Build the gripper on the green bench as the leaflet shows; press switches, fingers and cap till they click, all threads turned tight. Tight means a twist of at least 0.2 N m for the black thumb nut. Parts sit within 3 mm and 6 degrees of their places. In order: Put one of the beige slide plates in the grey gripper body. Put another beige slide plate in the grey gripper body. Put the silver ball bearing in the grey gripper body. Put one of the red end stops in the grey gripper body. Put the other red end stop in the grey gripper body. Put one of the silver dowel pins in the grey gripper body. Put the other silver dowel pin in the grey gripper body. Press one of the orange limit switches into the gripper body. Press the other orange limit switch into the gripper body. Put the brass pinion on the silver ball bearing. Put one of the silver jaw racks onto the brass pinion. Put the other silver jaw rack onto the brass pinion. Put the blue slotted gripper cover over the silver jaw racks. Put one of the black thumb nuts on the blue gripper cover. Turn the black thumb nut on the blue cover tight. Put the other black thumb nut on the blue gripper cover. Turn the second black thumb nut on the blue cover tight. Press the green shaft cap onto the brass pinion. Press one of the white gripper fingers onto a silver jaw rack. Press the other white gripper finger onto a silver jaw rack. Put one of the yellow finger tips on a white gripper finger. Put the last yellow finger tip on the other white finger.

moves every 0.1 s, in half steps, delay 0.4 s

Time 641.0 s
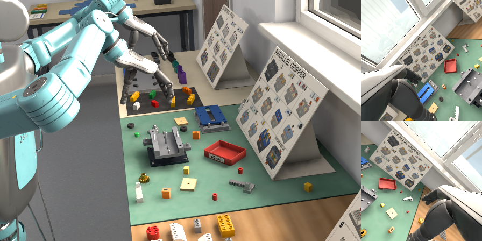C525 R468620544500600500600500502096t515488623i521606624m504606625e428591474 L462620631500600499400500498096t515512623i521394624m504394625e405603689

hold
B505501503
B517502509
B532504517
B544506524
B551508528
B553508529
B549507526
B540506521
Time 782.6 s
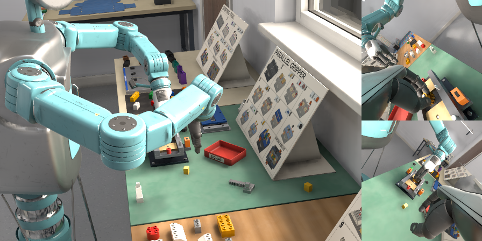C525 R498660552500600500486500599018t515524624i515570626m506543574e462614472 L475674598505600498477504597006t516466624i524445625m507444625e438617687

Lt500492498i499503499m499504498
Lt501500500i500501500m500501500
Lt500501500i500499500m500499500
Lt500502500i500498500m501498500
Lt500502500i500497500m500498500
Lt500502500i500497500m500497500
Lt500506500i500491500m500490500
Lt499504500i500491500
Li500494500m500494500
hold
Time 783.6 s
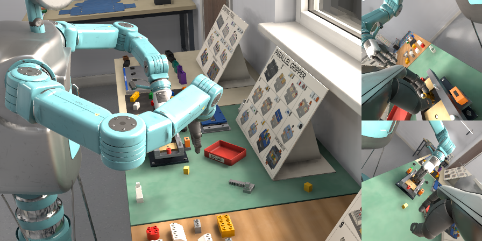C525 R498660552500600500486500599018t515524624i515570626m506543574e462614472 L475674598506600498477504597012t516469624i524442625m507442626e438618687

L500490500e504488501
L500476500
L500462500
L500454500
L500464500
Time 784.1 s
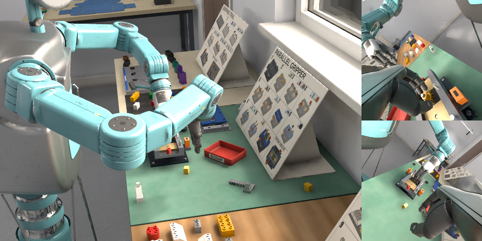C525 R498660552500600500486500599018t515524624i515570626m506543574e462614472 L475673598506600498477504597024t515473624i524434625m507433625e439617688

L500482500
hold
hold
hold
Lt500501500i500498501m500501499
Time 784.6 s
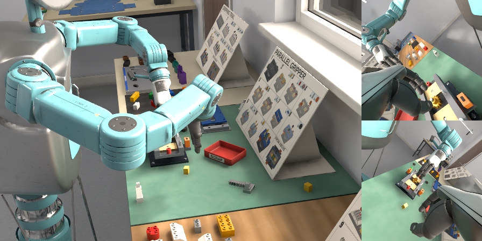C525 R498660552500600500486500599018t515524624i515570626m506543574e462614472 L475665598506600498477504597025t515473624i524434625m507433625e439612688

Lt499509502i499488503m499509494
Lt499523502i497477502m498519478
Lt500532500i495468499m499520462
Lt500530497i495473497m502514461
Li494483496m502505474
Lm500500487
Lm500500494
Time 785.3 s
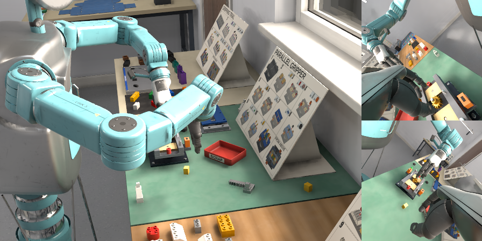C525 R498660552500600500486500599018t515524624i515570626m506543574e462614472 L475665598506600498477504597046t515493627i521411628m505452603e439612688

hold
L497496510500496500500t501493501i500504501
L492486529500490502500
L487480555502482502500i500504501
L480482576501476504500i500504501
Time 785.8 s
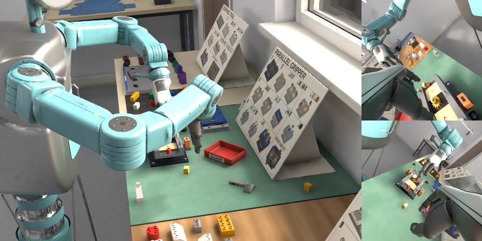C525 R498660552500600500486500599018t515524624i515570626m506543574e462614472 L475665598506600498477504597071t515512623i515394624m506456575e439612688

L474492587501472504500t500495501i500508502m500500498
L474504591501470504500t499500500i500503500m500500499e414486557
L474520587501472504500e415490547
L477538582501474504500m500500501
L481556568499478504500t500501500
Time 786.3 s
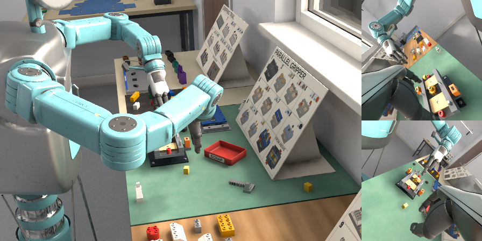C525 R498660552500600500486500599018t515524624i515570626m506543574e462614472 L470661614504600499460502592059t516504624i515402626m506457574e426610700

L487570551500484502500
L492568531502490502500
L496554514
L497534504500498500500
hold
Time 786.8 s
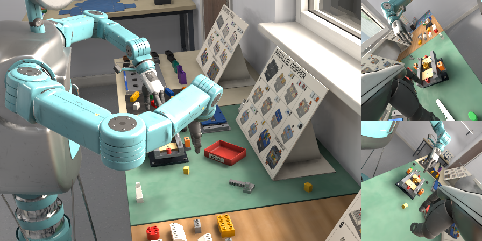C525 R498660552500600500486500599018t515524624i515570626m506543574e462614472 L465673634501600499441501581060t515504624i515402625m506457574e407611708

L500504500
hold
L500500500
L500506500
L500520500
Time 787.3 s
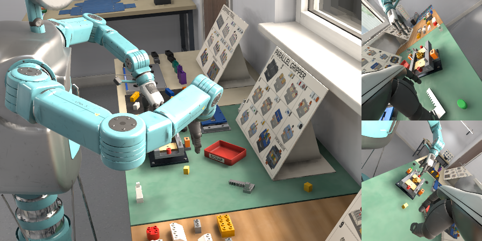C525 R498660552500600500486500599018t515524624i515570626m506543574e462614472 L464681635500600500439500579059t515504625i515402625m506457574e406613708

L500530500
L500534500
L500532500
L500526500
L500518500
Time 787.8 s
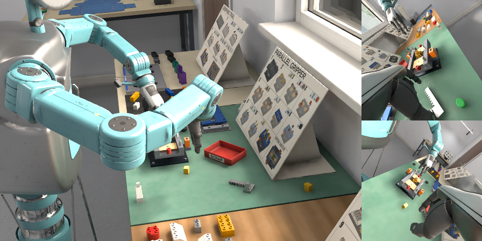C525 R498660552500600500486500599018t515524624i515570626m506543574e462614472 L464684636500600500439500579059t515504625i515402625m506457574e406615708

hold
hold
hold
Lt501496500i500506500
hold
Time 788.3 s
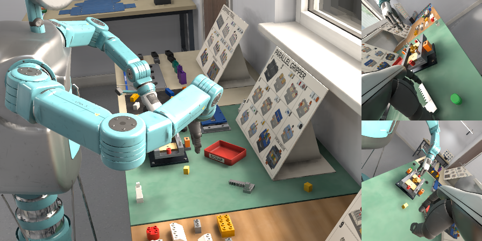C525 R498660552500600500486500599018t515524624i515570626m506543574e462614472 L464690636500600500439500579059t515504625i515402625m506457574e407617707

Lt500496500i499506500
Lt500496500i500506500
Lt500496500i500506500
Lt500496500i500501500
Lt500498500i500504500
Lt500492501i500509501m500500498
Lt500487501i501516500m500500497
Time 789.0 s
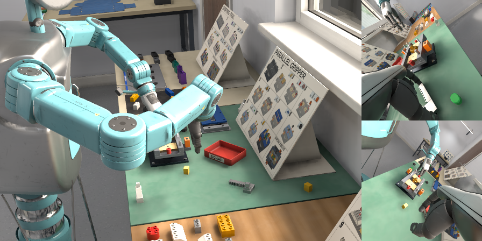C525 R498660552500600500486500599018t515524624i515570626m506543574e462614472 L464690636500600500439500579050t515499625i515410625m506457574e407617707

Lt500485501i501516500m500500497
L500492500m500500497
L500476500m500500497
L500462500t501485500m500500497
L500456500m500500497
L500466500
Lm500500497
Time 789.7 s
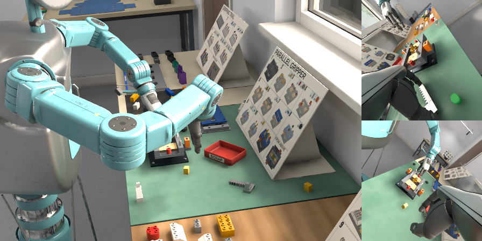C525 R498660552500600500486500599018t515524624i515570626m506543574e462614472 L464689636500600500439500579048t515498625i515413626m506457571e407616707

hold
L500500500m500500497
hold
L501486496e506490499
L501464490500504500500m500499499
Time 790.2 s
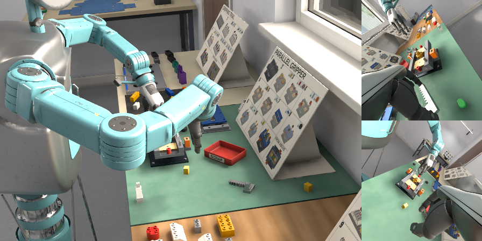C525 R498660552500600500486500599018t515524624i515570626m506543574e462614472 L464681636500600500439500579048t515498625i515413625m506456566e406614708

L506446473502512500500
L509438449502524498500
L513442431500532498500
L512456425500534498500
L512468425500534498500
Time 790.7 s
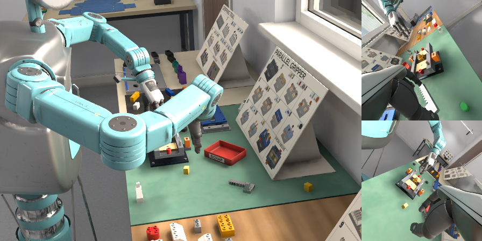C525 R498660552500600500486500599018t515524624i515570626m506543574e462614472 L465675633500600500442500582048t515498625i515413626m506456563e408611708

L512478423501534496500e577492454
L514488425501534496500
L513500429500532498500
L510512441500526498500
L505522460500518498500
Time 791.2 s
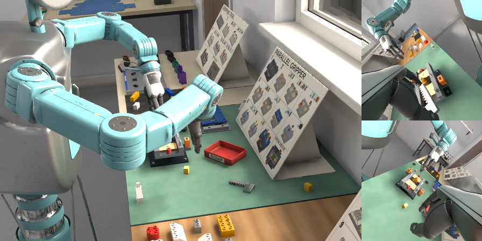C525 R498660552500600500486500599018t515524624i515570626m506543574e462614472 L468664613503600500470500595048t515498625i515413626m506456563e427610699

L503522478500510498500
L501512492
hold
hold
hold
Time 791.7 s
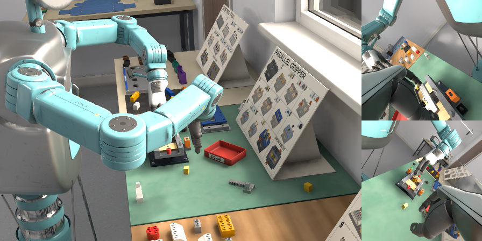C525 R498660552500600500486500599018t515524624i515570626m506543574e462614472 L470667600504600500491500600048t515498625i515413626m506456563e439613688

L500504500
L498510502
L498516502
L500518500
L500516500
L500512500
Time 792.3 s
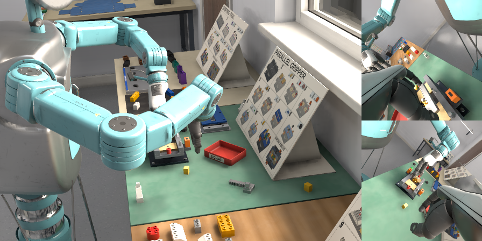C525 R498660552500600500486500599018t515524624i515570626m506543574e462614472 L470669600505600500491500600048t515498625i515413626m506456563e439613688

L500510500
L500510500
L500510500
L500510500
hold
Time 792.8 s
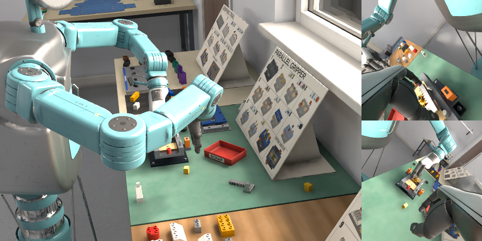C525 R498660552500600500486500599018t515524624i515570626m506543574e462614472 L470673600505600500491500600048t515498625i515413626m506456563e438616688

hold
hold
L500504500500502500500
L500508500
hold
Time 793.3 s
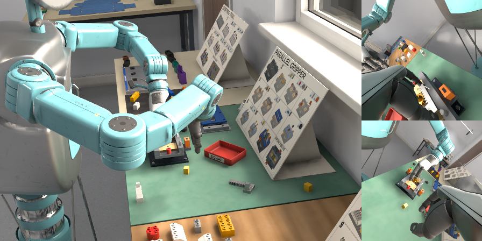C525 R498660552500600500486500599018t515524624i515570626m506543574e462614472 L470675600505600500491500600048t515498625i515413626m506456563e438617688

L500502498
hold
hold
Lt500489500i501511500
Lt500496500i500504500
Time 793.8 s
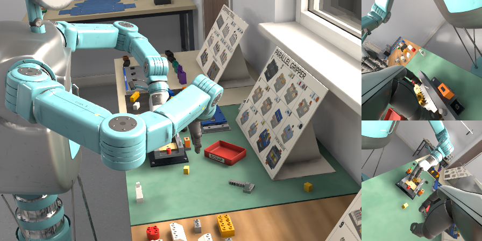C525 R498660552500600500486500599018t515524624i515570626m506543574e462614472 L470676600505600500492500600048t515498625i515413626m506456563e438617688

Lt500501500i500499500
Lt500501500i500498500
Lt500502500i500498500
Lt500502500i500498500
Li500498500
Li500496500m500501503
L500498500t500499500i500496500m500500506
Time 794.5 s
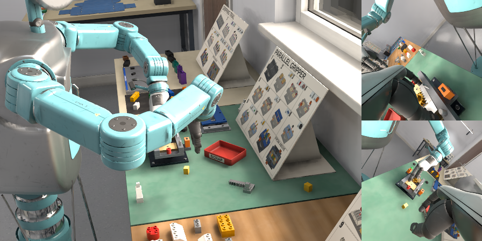C525 R498660552500600500486500599018t515524624i515570626m506543574e462614472 L470676600505600500492500600054t515501624i515409625m506456563e438617688

L500490500t500499500m500500506
L498478500m500500506
L498464502m500501505
L500456502
L502458500t500501500m500500502e504472503
L500466500500500500500
L500480500m500500501
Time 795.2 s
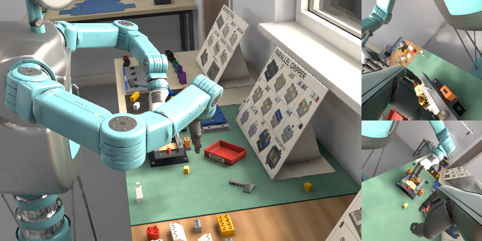C525 R498660552500600500486500599018t515524624i515570626m506543574e462614472 L470672600505600500492500600054t515501625i515406625m506456572e438615688

Lm500500501
hold
hold
R509490477 L509482493500496500500t500503500i500497500
R518480452 L520464483500492500500
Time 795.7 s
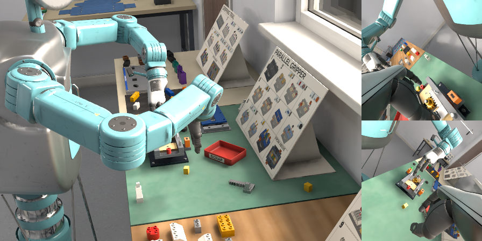C525 R498660552500600500486500599018t515524624i515570626m506543574e462614472 L470665600505600500492500600055t515502624i515406625m506457574e439611689

R528476429 L537458467500484500500t500502500
R534476414 L550462454500476502500i500499500
R539482406 L559468447500472502500
R539490404e486486482 L564476442500472500500
R536504408 L562490444500472500500
R533516416 L555504451498474500500
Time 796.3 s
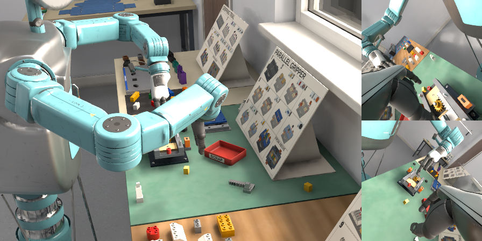C525 R503656541500600500486500599018t515524624i515570626m506543574e458612467 L476658595505600501483500599060t515504624i515403625m506457574e444607683

R522528442 L539516467498482500500
R512532469 L522522483500490500500e511504477
R506522489 L509516493
L502506498500498498500
L500502500
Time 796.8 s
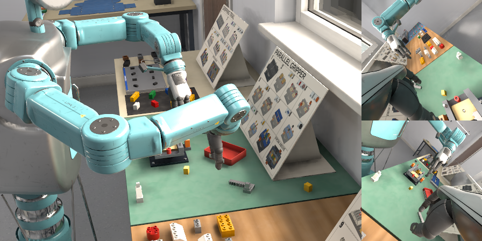C525 R512657517500600501486499599018t515524624i515570626m506543574e455611464 L491655581503600501459500591060t515504624i515402625m506457574e453606668

hold
hold
R501500504 L499500504 B500500499
R503500508500498500500 L499500508500498500500 B500500496
R506500515500496500500 L498500512 B500500493
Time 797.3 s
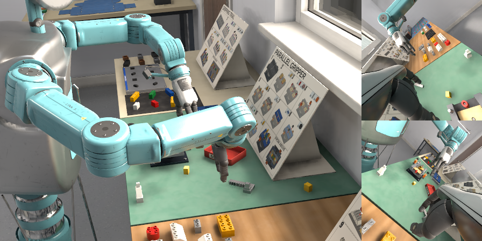C525 R513660515500600500486500599018t515524624i515570626m506543574e455612464 L493657579503600502456500590060t515504624i515402625m506457574e454606667

R508500519500496500500 L500500516500496500500 B500500491
R509500523500496500500 L499500520500494500500 B500500489
R510500528500494500500 L499500524500494500500 B500500487
R514500532500492500500 L498500528500494500500 B500500484
R515500536500492500500 L498500530500494500500 B500500482
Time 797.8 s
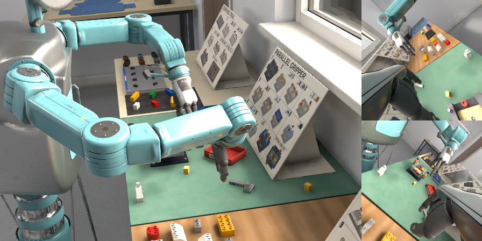C525 R513660515500600500486500599018t515524624i515570626m506543574e455613465 L493657580503600501456500590060t515504624i515402625m506457574e455606668

R515500540500492500500 L498500532500492500500 B500500481
R517500543500492500500e528494534 L497500536500492500500 B500500480
R518500545500492500500 L497500538500490500500 B500500479
R518500547500492500500 L497500540500490500500 B500500478
R518502547500490500500 L499500540500490500500 B500500478
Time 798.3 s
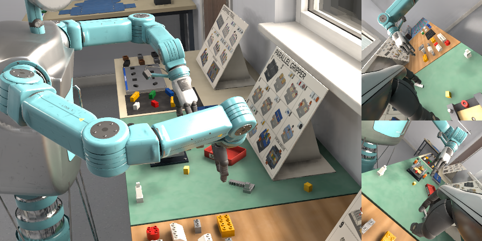C525 R513660515500600500486500599018t515524624i515570626m506543574e454614467 L493657579503600501456500590060t515504624i515402625m506457574e458606669

R520500547500490500500 L499500540500492500500 B500500478
R518498547500490500500 L497500540500492502500 B500500478
R516500545500492500500 L497500538500490500500 B500500478
R517500543500492500500 L497500536500490500500e484492528 B500500479
R517500541500492498500 L498500534500492500500 B500500480
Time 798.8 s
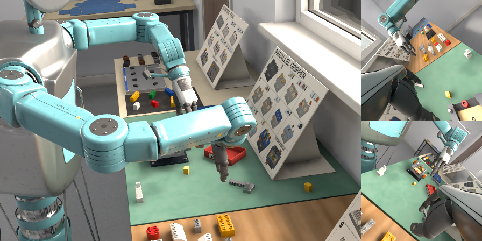C525 R513661515499600500486500599018t515524624i515570626m506543574e454613470 L493657580503600501456500590060t515504624i515402625m506457574e461606670

R515500538498492498500 L500498532500494500500 B500500482
R514500534498494500500 L498500530500494500500 B500500484
R512500532500494500500 L498500528502494502500 B500500486
R510500528500494500500 L499500522502494502500 B500500487
R509500521500496500500 L500500516500496500500 B500500490
